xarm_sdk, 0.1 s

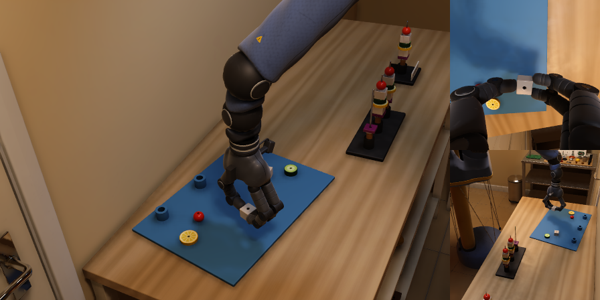R 478 -734 69, 1 0 -100, -61 79 -1, 24, tips 0 -25 158, 15 22 160, -15 21 160. Base. Camera 545 177 897, -3 -81 -58, -99 9 -8
arm.set_servo_cartesian([477.9, -733.7, 68.5, -179.6, 0.3, -142.1])
arm.set_gripper_position(135)
arm.move_thumb(0.0, -25.0, 157.8)
arm.move_index(15.2, 22.2, 159.8)
arm.move_middle(-15.2, 21.4, 159.8)
base.move(0.0, 0.0, 0.0)

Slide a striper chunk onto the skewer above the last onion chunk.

arm.set_servo_cartesian([440.4, -762.3, 90.9, -180.1, 0.0, -140.1])
arm.set_gripper_position(52)
arm.move_thumb(0.0, -23.1, 157.1)
arm.move_index(15.2, 20.5, 159.1)
arm.move_middle(-15.2, 18.8, 158.7)
base.move(0.0, -0.1, 0.0)
